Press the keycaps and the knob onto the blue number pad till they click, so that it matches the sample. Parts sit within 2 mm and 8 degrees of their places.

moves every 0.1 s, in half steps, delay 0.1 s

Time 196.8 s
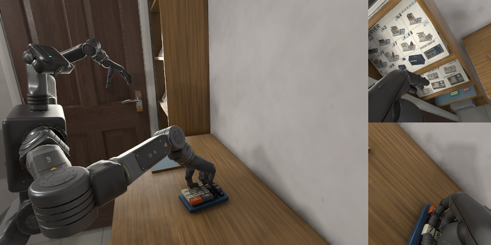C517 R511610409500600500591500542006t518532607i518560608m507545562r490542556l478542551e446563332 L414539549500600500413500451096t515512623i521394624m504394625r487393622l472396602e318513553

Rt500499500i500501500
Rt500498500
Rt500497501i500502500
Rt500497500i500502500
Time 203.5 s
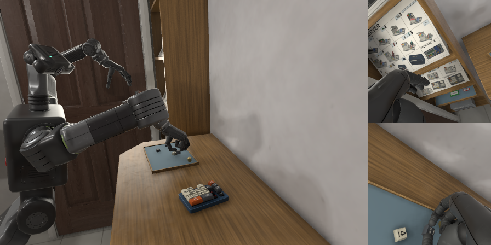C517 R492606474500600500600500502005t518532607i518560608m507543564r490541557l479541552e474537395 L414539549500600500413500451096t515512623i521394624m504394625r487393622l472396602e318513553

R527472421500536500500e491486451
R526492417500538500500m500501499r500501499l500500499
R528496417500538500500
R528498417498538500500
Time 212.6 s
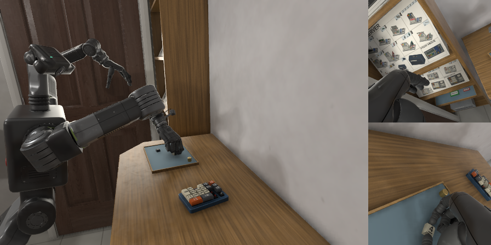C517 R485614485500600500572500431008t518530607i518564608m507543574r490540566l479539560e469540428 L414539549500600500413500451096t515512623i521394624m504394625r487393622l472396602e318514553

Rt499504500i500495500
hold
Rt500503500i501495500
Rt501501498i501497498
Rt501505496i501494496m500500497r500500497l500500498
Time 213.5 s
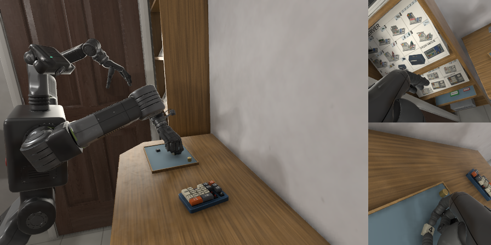C517 R485614485500600500572500431005t518532606i519561608m507543571r490540563l479540557e469540428 L414539549500600500413500451096t515512623i521394624m504394625r487393622l472396602e318514553

Rm500500497r500500497l501500498
Rm500500497r500500497l500500498
hold
R500496498m500500497r500501497l500500498
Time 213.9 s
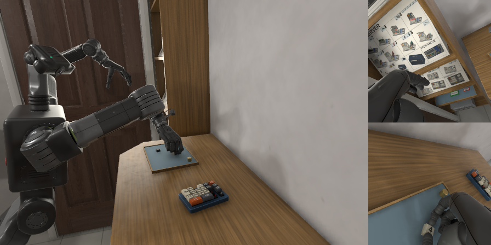C517 R485614485500600500572500431005t518532607i519560608m507543567r490540559l479540554e469540428 L414539549500600500413500451096t515512623i521394624m504394625r487393622l472396602e318514553

R500486498
R499474494500498500500m500501497l500501498
R502462482500494500500
R507456465500488500500r499501499
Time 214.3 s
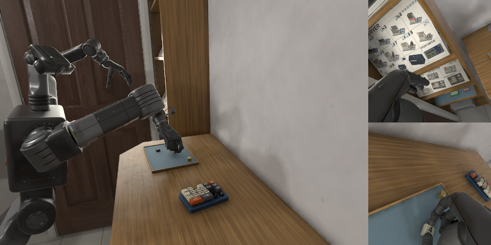C517 R485610485500600500573500432005t518532607i519560608m507544564r490541557l479540552e469538426 L414539549500600500413500451096t515512623i521394624m504394625r487393622l472396602e318514553

R516454440500480500500
R522456420500472500500m500501499r500501499l500501499e511464401
R523472407500466500500e509474387
R523490403500464500500e506488377
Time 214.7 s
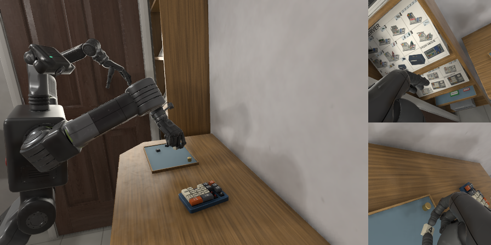C517 R489601471500600500584500445005t518532607i519560608m507545563r490542556l478541551e472531406 L414539549500600500413500451096t515512623i521394624m504394625r487393622l472396602e318513553

R525500403500464500500e502504373
R527498403500464500500e494512370
R525498403500464500500e483518367
R525498401500464500500e473530364
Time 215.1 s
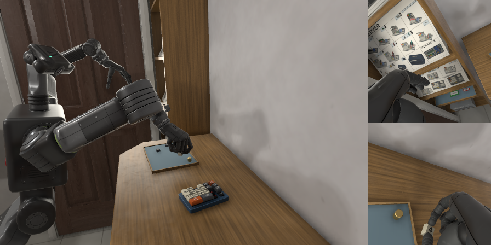C517 R495601451500600500595500470006t518532607i519560608m507545562r490542556l478542551e470533378 L414539549500600500413500451096t515512623i521394624m504394625r487393622l472396602e318513553

R523498403500464500500e463542365
R523498403500464500500e451552368
R525498405500464500500e444570375
R525498403498464500500e437584383
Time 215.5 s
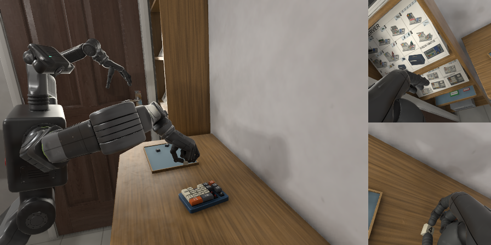C517 R499601432500600500600500493006t518532607i519560608m507545562r490542556l478542551e464540356 L414539549500600500413500451096t515512623i521394624m504394625r487393622l472396602e318513553

R523500405498464500500e430578402
R522502414500464498500
R518514434500466498500
R510526457500468500500
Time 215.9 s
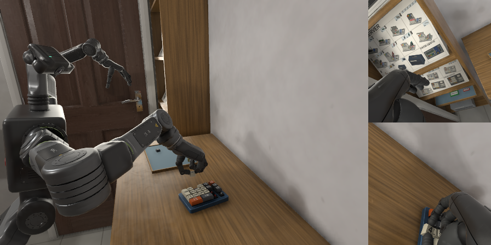C517 R505601412500600500598500520006t518532607i519560608m507545562r490542556l478542551e449557334 L414539549500600500413500451096t515512623i521394624m504394625r487393622l472396602e318513553

R504526480500474500500
R502516496500484500500
R500508502498492500500
hold
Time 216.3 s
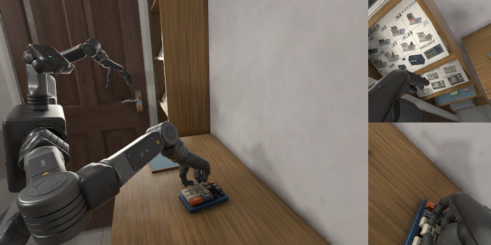C517 R506607407500600500592500539006t518532607i519560608m507545562r490542556l478542551e443564329 L414539549500600500413500451096t515512623i521394624m504394625r487393622l472396602e318513553

hold
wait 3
R498498504
hold
hold
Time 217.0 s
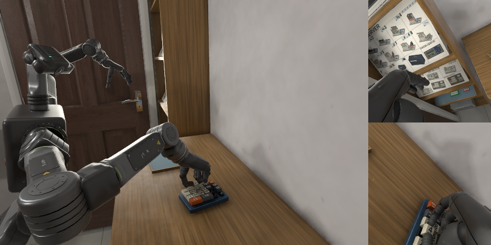C517 R506607407500600500592500539006t518532607i519560608m507545562r490542556l478542551e443564330 L414539549500600500413500451096t515512623i521394624m504394625r487393622l472396602e318513553

hold
R498502500500498500500
R498508500
R498510500
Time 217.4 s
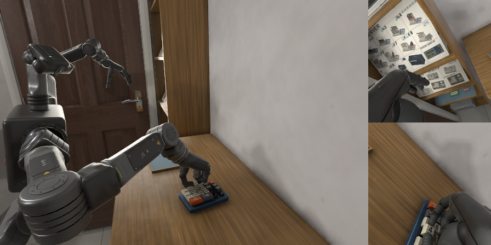C517 R506608407500600500592500540006t518532607i519560608m507545562r490542556l478542551e443564329 L414539549500600500413500451096t515512623i521394624m504394625r487393622l472396602e318513553

R498506500
R500502500
hold
hold
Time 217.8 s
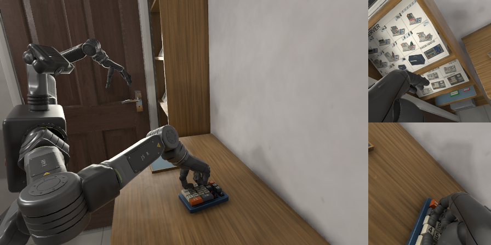C517 R506609407500600500592500540006t518532607i519560608m507545562r490542556l478542551e443564329 L414539549500600500413500451096t515512623i521394624m504394625r487393622l472396602e318513553

R498500502
hold
Rt501508496i501492496r500501500
Rt500503499i500497499
Rt500499500i500501500r500499500
Rt500498500r500499500
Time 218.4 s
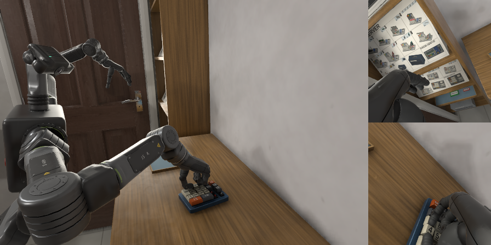C517 R506609407500600500592500540006t518532607i519560608m507545562r490542556l478542551e443564329 L414539549500600500413500451096t515512623i521394624m504394625r487393622l472396602e318513553

Rt500497500i500503500
Rt500499500
R500498500
R500494500
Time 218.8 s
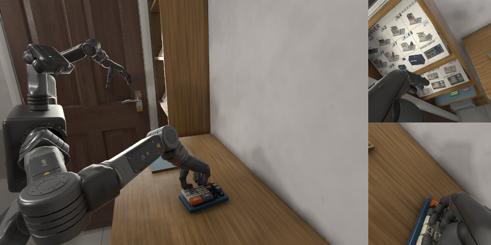C517 R506609407500600500592500540009t518530607i519563608m507545562r490542556l478542551e443564329 L414539549500600500413500451096t515512623i521394624m504394625r487393622l472396602e318513553

R496490498
R483490492497500506500m500499504r500500503l500499501
R470492483495500513500i499501500m500499506r500499504l501498505
R477500486r500499507l500499504
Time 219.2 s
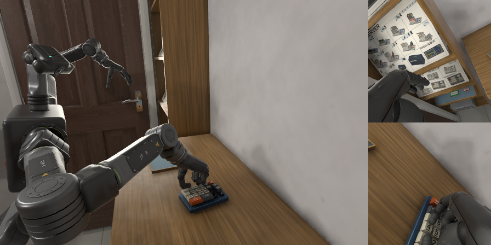C517 R504608406497600498592504540009t518530607i519563608m507544564r490542557l478541552e443565329 L414539549500600500413500451096t515512623i521394624m504394625r487393622l472396602e318513553

R489506495498500504500i499500500m500500506l500499503
R498510500m499500506r500500504l500500502
R500510502t499500500
R500514500r500500502l500500502
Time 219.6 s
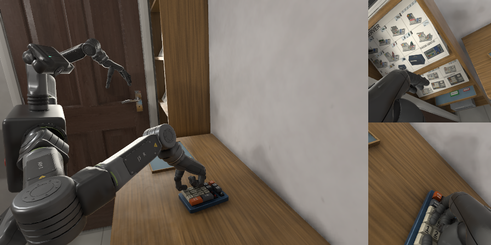C517 R502609404494600498592506540008t518530607i518563607m506544573r491541564l478540556e441566328 L414539549500600500413500451096t515512623i521394624m504394625r487393622l472396602e318513553

R498516500m500500501
Rl500500502
R498514500i499502503l501499502
Ri499503503
Ri499503504
